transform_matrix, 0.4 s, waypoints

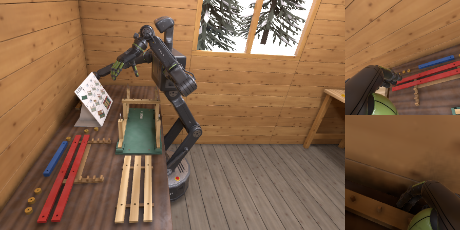R 633 -399 22, 6 46 -89, 98 -21 -4, 41, tips 15 19 125, 24 75 125, 7 75 125, -10 40 66, -22 39 59. L 360 400 488, 1 0 -100, -99 -17 -1, 96, tips 15 12 123, 21 -106 124, 4 -106 125, -13 -107 122, -28 -104 102. Base. Camera 477 1402 831, -31 -82 -48, -95 31 7
right matrix: 0.209 0.976 0.064 0.633 0.862 -0.214 0.459 -0.399 0.462 -0.041 -0.886 0.022; gripper: 0.041; thumb: 0.015 0.019 0.125; index: 0.024 0.075 0.125; middle: 0.007 0.075 0.125; ring: -0.010 0.040 0.066; little: -0.022 0.039 0.059
left matrix: 0.171 -0.985 0.010 0.360 -0.985 -0.171 0.001 0.400 0.001 -0.010 -1.000 0.488; gripper: 0.096; thumb: 0.015 0.012 0.123; index: 0.021 -0.106 0.124; middle: 0.004 -0.106 0.125; ring: -0.013 -0.107 0.122; little: -0.028 -0.104 0.102
base: 0.000 0.000 0.000

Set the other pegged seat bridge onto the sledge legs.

right matrix: 0.209 0.976 0.064 0.639 0.861 -0.214 0.460 -0.372 0.463 -0.041 -0.885 0.020; thumb: 0.015 0.018 0.125; index: 0.024 0.074 0.125; middle: 0.006 0.074 0.126; little: -0.021 0.039 0.058
left matrix: 0.160 -0.987 0.009 0.360 -0.987 -0.160 0.004 0.399 -0.003 -0.010 -1.000 0.489
